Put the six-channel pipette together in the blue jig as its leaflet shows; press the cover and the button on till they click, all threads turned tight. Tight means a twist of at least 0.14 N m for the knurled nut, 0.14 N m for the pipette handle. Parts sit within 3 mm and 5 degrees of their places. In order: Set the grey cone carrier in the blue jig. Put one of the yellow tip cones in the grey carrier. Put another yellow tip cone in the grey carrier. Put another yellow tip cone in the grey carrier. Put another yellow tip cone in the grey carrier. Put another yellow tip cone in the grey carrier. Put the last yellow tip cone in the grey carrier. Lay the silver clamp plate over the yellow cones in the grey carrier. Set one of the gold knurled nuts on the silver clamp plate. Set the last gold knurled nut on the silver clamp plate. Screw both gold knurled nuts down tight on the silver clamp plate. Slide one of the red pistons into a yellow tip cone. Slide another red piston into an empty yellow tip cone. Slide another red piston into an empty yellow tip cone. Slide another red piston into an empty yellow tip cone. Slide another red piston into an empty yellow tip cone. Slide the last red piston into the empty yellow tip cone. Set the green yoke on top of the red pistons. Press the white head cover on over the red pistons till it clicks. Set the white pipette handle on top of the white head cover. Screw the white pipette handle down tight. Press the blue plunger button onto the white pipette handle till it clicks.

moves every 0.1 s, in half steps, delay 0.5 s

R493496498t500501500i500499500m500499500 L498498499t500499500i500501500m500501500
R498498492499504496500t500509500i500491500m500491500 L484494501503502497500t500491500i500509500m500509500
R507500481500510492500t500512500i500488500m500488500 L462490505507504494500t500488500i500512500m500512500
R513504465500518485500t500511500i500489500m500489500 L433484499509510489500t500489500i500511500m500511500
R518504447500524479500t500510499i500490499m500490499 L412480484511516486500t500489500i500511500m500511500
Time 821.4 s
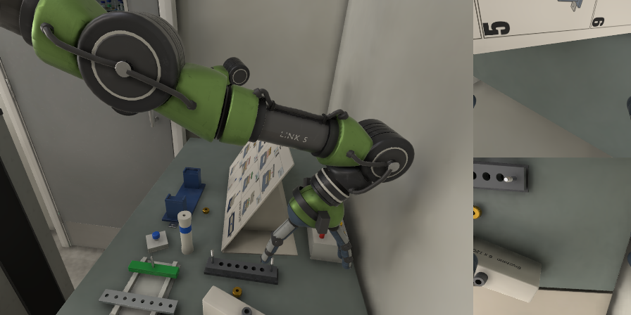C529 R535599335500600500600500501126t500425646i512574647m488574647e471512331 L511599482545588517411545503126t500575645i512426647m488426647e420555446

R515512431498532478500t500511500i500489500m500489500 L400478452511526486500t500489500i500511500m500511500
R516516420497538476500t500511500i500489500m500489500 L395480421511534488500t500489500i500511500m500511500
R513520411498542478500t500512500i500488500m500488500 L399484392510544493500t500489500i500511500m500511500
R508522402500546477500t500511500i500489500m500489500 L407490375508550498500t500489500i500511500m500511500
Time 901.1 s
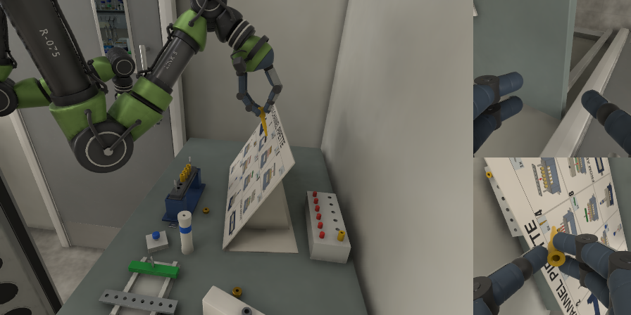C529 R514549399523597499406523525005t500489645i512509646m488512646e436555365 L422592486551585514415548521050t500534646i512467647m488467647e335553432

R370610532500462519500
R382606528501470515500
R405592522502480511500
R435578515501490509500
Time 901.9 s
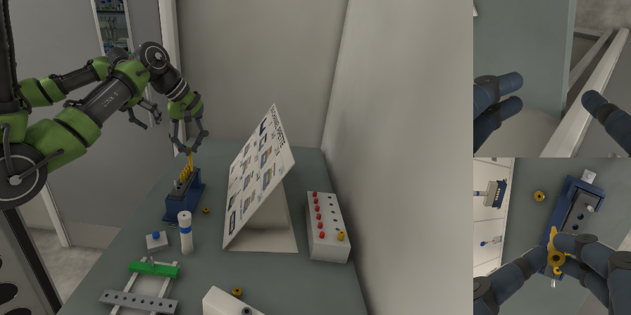C529 R469583411503600500405503468005t500489645i512509646m488512646e411554335 L422592485551585514415548521050t500534646i512467647m488467647e335553432

hold
hold
R502502501501500504500
R504506501
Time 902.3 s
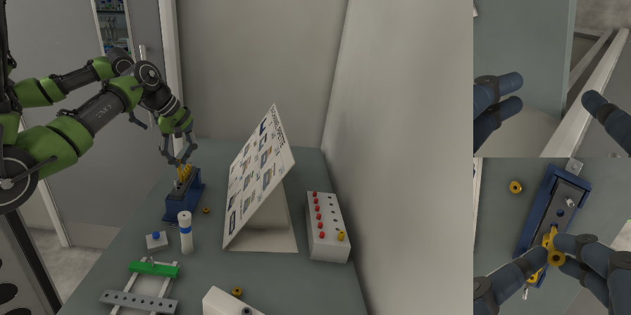C529 R463592413500600500406500465005t500489645i512509646m488512646e411552329 L422592485551585514415548521050t500534646i512467647m488467647e335553432

R504510501501500504500
R500516500
R498520499
R498524499
R498530499
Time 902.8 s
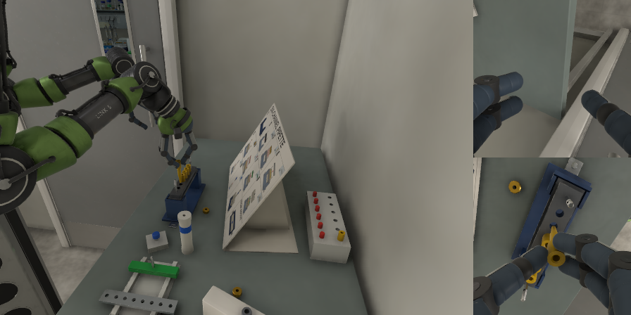C529 R463592412500600501406500465005t500489645i512509646m488512646e411552329 L422592485551585514415548521050t500534646i512467647m488467647e335553432

R498536499
R499538497
R500540500
R501538498
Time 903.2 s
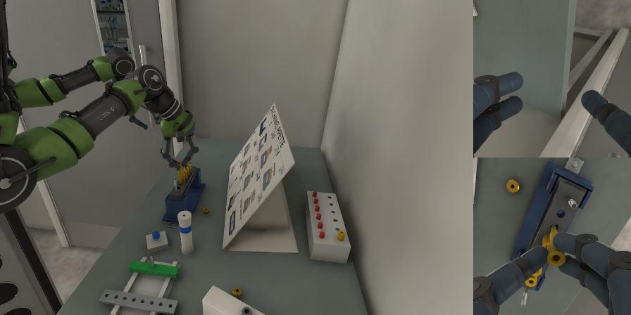C529 R463594413498600501406498465005t500489645i512509646m488512646e410552330 L422592485551585514415548521050t500534646i512467647m488467647e335553432

R500536500
R498524499
R498512499
hold
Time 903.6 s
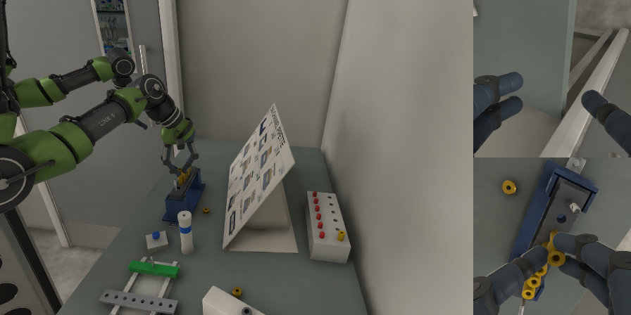C529 R463600413498600501406498465005t500489645i512509646m488512646e410552329 L422592485551585514415548521050t500534646i512467647m488467647e335553432

hold
hold
hold
Rt500501500i500499500m500498500
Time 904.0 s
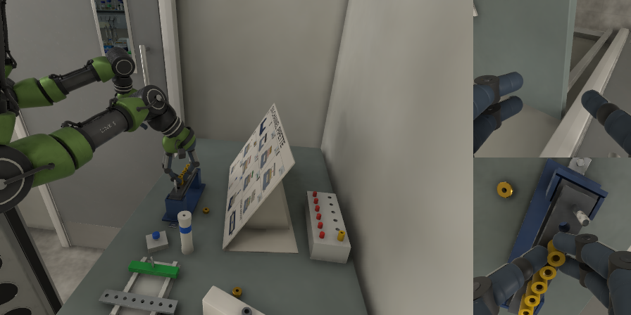C529 R463606413498600501406498465005t500489645i512509646m488512646e410552329 L422592485551585514415548521050t500534646i512467647m488467647e335553432

R500500500t500501500i500499500m500499500
Rt500498500i500502500m500502500
R500498500t500497500i500503500m500503500
R498492499t500496500i500504500m500504500
R498486499t500493500i500509500m500507500
R498472499m500505500
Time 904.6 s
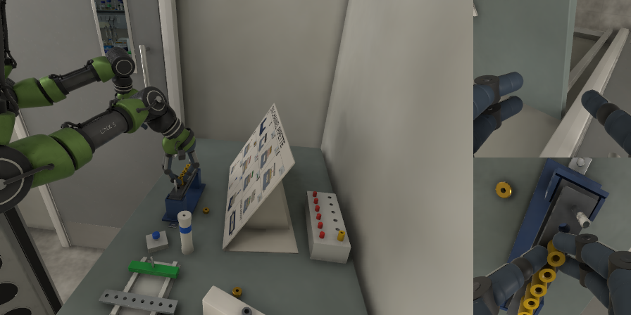C529 R463606413498600501406498465005t500488645i512509647m488512647e410552329 L422592485551585514415548521050t500534646i512467647m488467647e335553432

R503462499i500505500m500503500
R516452497499502502500
R534448495499506502500
R565434491498516499500
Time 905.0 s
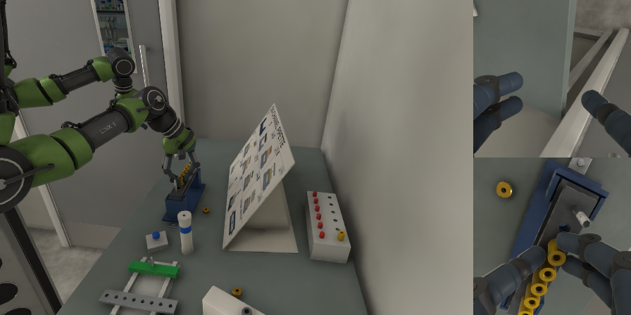C529 R463606413498600501406498465012t500485646i512513647m488515647e410552329 L422592485551585514415548521050t500534646i512467647m488467647e335553432

R591418483498524499500
R616402478496536499500
R630392470496544499500
R638392464496550499500
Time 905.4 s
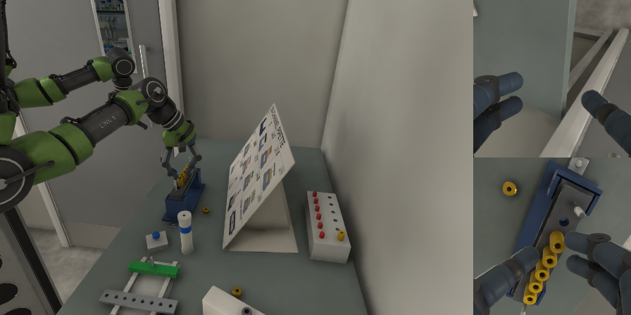C529 R464600413497600501406498465021t500480646i512519647m488519647e410552329 L422592485551585514415548521050t500534646i512467647m488467647e335553432

R644394460496556499500
R646400452498560499500
R648404447499566497500
R650414441499572497500
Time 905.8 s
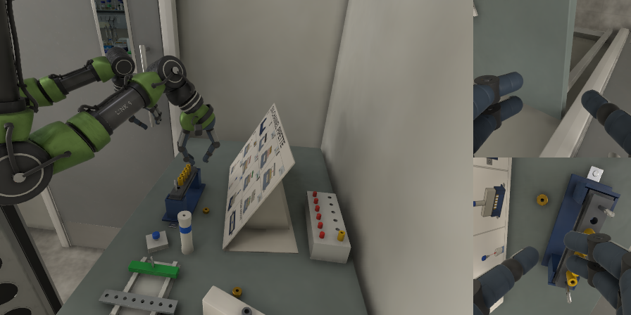C529 R479586410497600500402497479022t500480646i512519647m488519647e411554339 L422592485551585514415548521050t500534646i512467647m488467647e335553432

R654426436499578497500
R657446428500584500500
R656466424501588498500
R651496422501590498500
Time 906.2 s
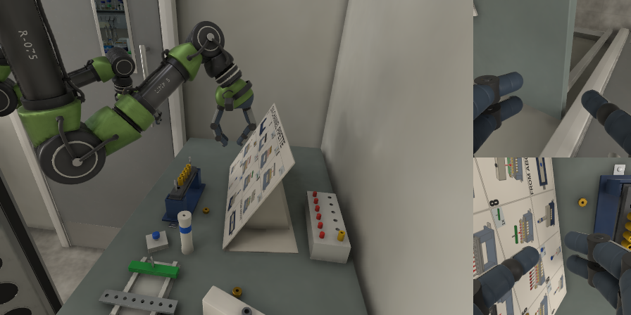C529 R503569403497600500401497511022t500480646i512519647m488519647e425557358 L422592486551585514415548521050t500534646i512467647m488467647e335553432

R640526422501590498500
R622562425500588500500
R608594428500582500500
R587624435500570500500
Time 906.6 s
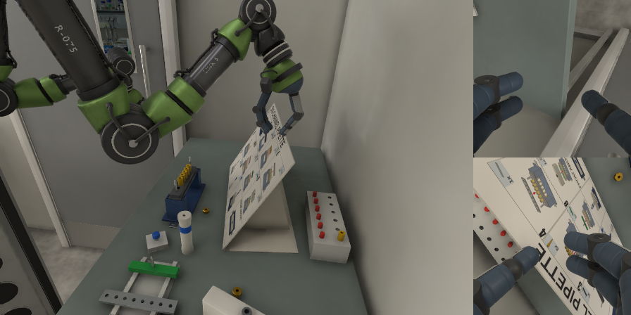C529 R529558393498600502415497552022t500480646i512519647m488519647e449552369 L422592486551585514415548521050t500534646i512467647m488467647e335553432

R568646441501558498500
R543656450499540497500
R526654456499526497500
R509630467
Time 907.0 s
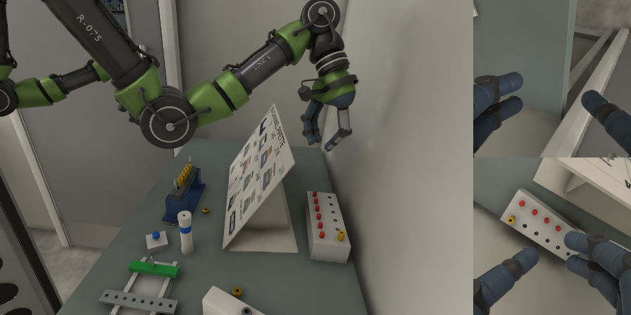C529 R552563380498600504451496587022t500480646i512519647m488519647e468544371 L422592485551585514415548521050t500534646i512467647m488467647e335553432

R500600477501506498500
R496560488
hold
hold
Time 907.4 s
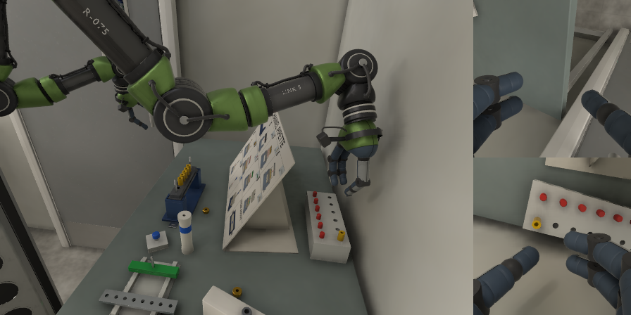C529 R563586370499600504481496598022t500480646i512519647m488519647e476540368 L423592485551585514415548521050t500534646i512467647m488467647e335553432

hold
hold
hold
R498522499
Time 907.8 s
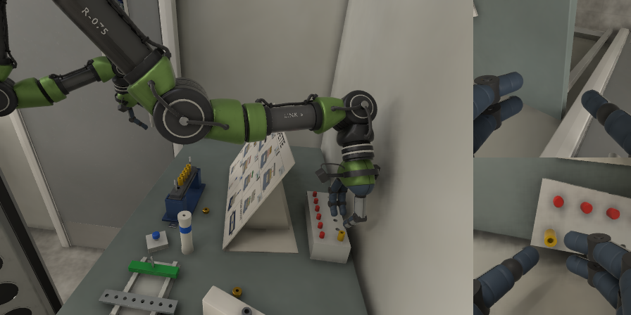C529 R564602367499600504485496599022t500480646i512519647m488519647e477539366 L422592485551585514415548521050t500534646i512467647m488467647e335553432

R498544499498500499500
R498562499
R500560500
R498542499
R498522499
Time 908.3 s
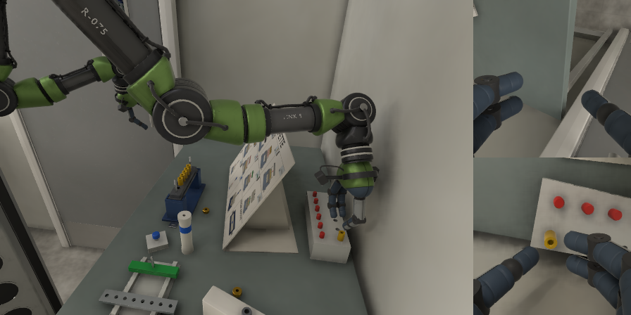C529 R564602367500600504485496599022t500480646i512519647m488519647e477539366 L422592485551585514415548521050t500534646i512467647m488467647e335553432

hold
hold
hold
R497496501500498500500t500504500i500496500m500495500
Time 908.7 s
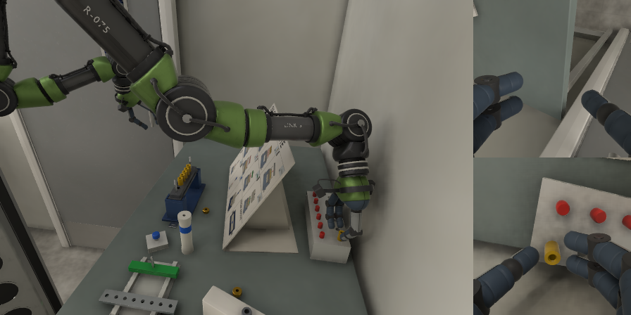C529 R564612366500600503485497599022t500480646i512519647m488519647e478538366 L422592485551585514415548521050t500534646i512467647m488467647e335553432

Rt500505500i500495500
R498496499t500505500i500495500m500495500
Rt500501500i500499500m500499500
R496496499502500501500t500503499i500497499m500497499
Rt500502500i500498500m500498500
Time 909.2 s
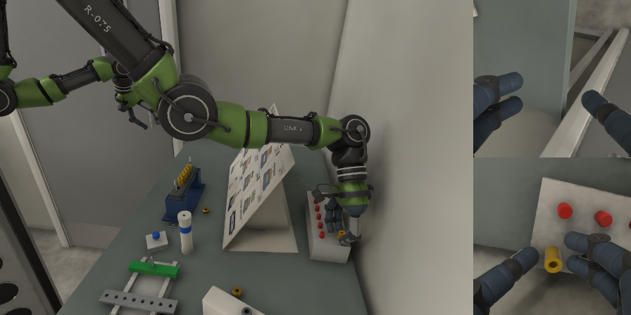C529 R564614366500600503485497599021t500480646i512519647m488519647e479538366 L422592485551585514415548521050t500534646i512467647m488467647e335553432

Rt500503499i500498499m500497499
hold
Rt500503499i500498500m500497499
Ri500499500
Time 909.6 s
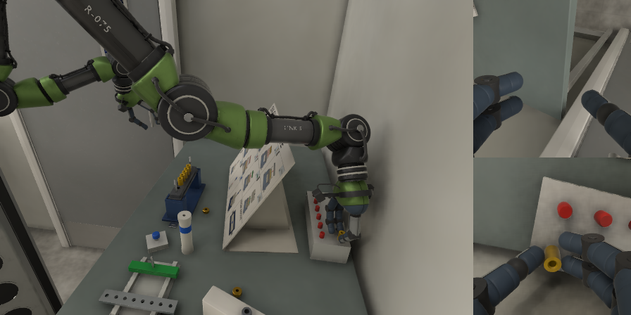C529 R564613366500600503484497599012t500485646i512514647m488514647e479538366 L422592485551585514415548521050t500534646i512467647m488467647e335553432

R498486499
R498464499m500497499
R497434501
R496402501
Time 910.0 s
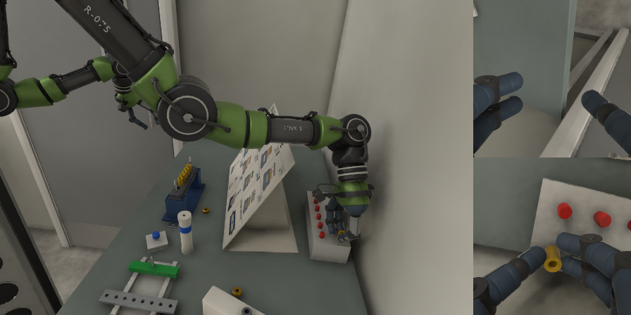C529 R564613366499600504484496599009t500486645i512512646m488513647e479538366 L422592485551585514415548521050t500534646i512467647m488467647e335553432

R487376506499498497500
R476354513498496493500
R458344523498492487500
R442340531500488481500
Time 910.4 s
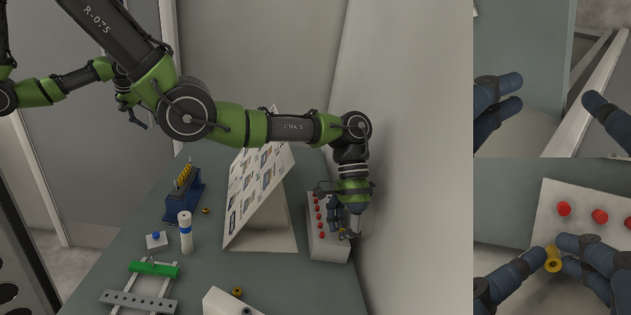C529 R564610366499600504484496599008t500487645i512511646m488513647e478538366 L423592485551585514415548521050t500534646i512467647m488467647e335553432

R429340538500480475500
R418346545499474472500
R408354550496466469500
R395366556493458466500
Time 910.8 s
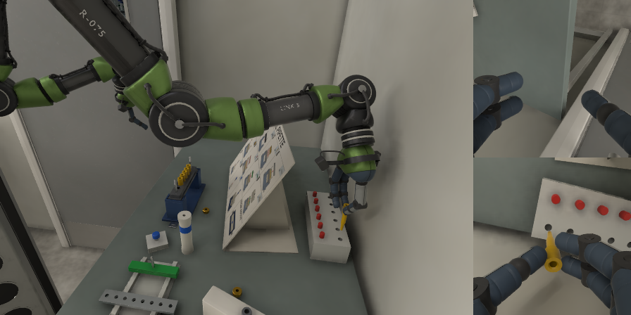C529 R563590368502600504482497598008t500487645i512511646m488513647e475541366 L423592485551585515415548521050t500534646i512467647m488467647e335553432

R388386558491452467500
R382412558489448473500
R376446556485446482500
R368482555484446492500
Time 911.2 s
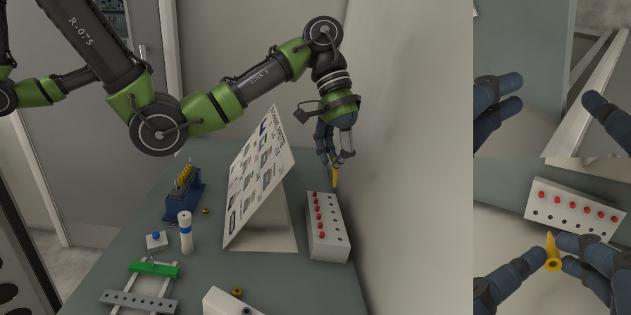C529 R552565374516599504471500596008t500487645i512511646m488513647e465546367 L422592485551585515415548521050t500534646i512467647m488467647e335553432

R362516555482444504500
R357546551483446513500
R354568548482448521500
R355582544484452526500
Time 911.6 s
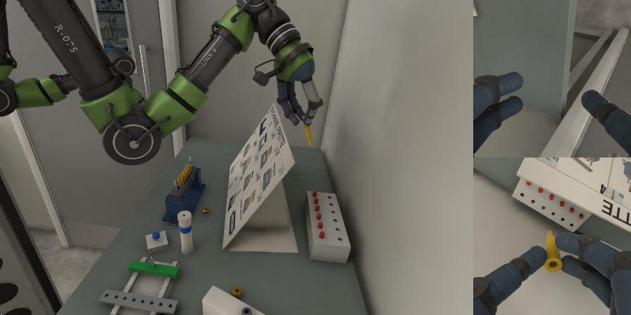C529 R535546384532595506448512585008t500487645i512511646m488513647e450552368 L422592485551585514415548521050t500534646i512467647m488467647e335553432

R356592540487456529500
R359598537492462529500
R360604535492466529500
R363606534494470528500
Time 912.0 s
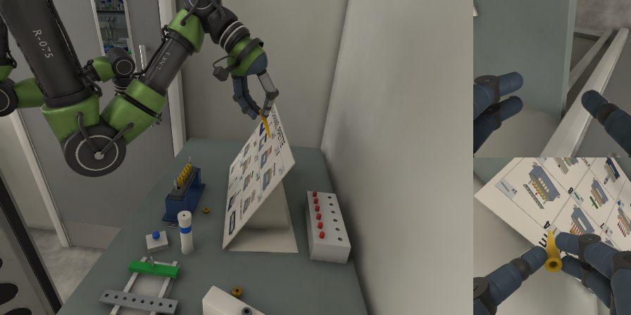C529 R512549393529596505425519563008t500487645i512511646m488513647e433556363 L422592486551585514415548521050t500534646i512467647m488467647e335553432

R370608530495476526500
R380608527496482522500
R403600521498488516500
R433588515499492510500
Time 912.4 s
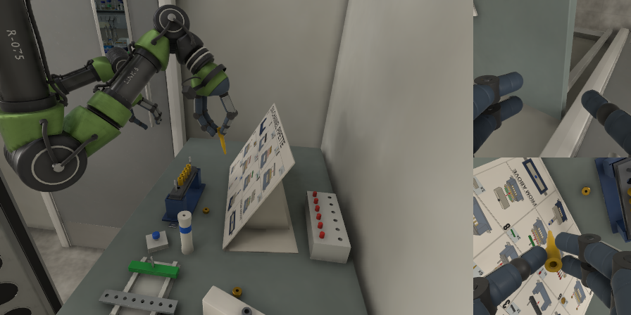C529 R488564400513599503410511542008t500487645i512511646m488513647e419556351 L422592486551585514415548521050t500534646i512467647m488467647e335553432

R463564508
R484538503
hold
hold
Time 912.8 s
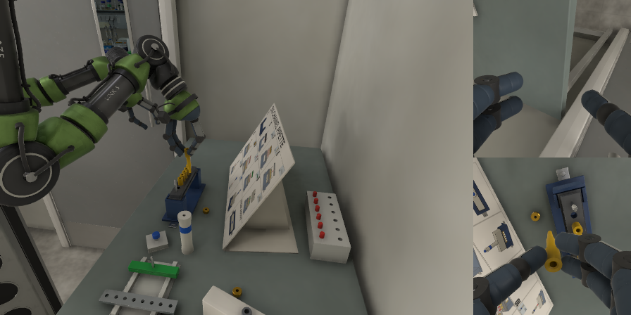C529 R467581405500600501404500529008t500487645i512511646m488513647e414555338 L422592485551585514415548521050t500534646i512467647m488467647e335553432

hold
hold
R501504498503500503500
R501508498504500506500
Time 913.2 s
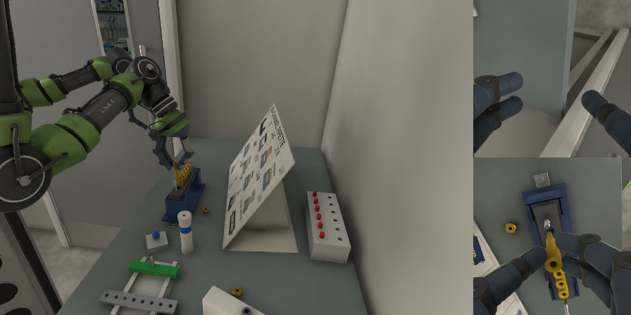C529 R461591406497600500404497526008t500487645i512511646m488513647e414553333 L422592485551585514415548521050t500534646i512467647m488467647e335553432

R501512498504500506500
R501516498
R501520498
R498526499
R498532499
